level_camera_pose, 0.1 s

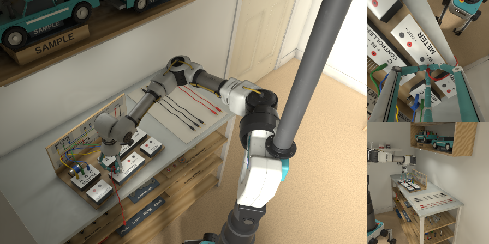R -244 1243 853, 0 100 0, -29 0 -96, 5, tips 0 -7 198, 8 5 197, -9 5 197. Base. Camera 2107, 3 73 68, 100 -4 0
R439811463500600500471500404005t500500500i500500500m500500500 B500500500

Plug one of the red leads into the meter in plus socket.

R439811463500600500471500404001i500501500
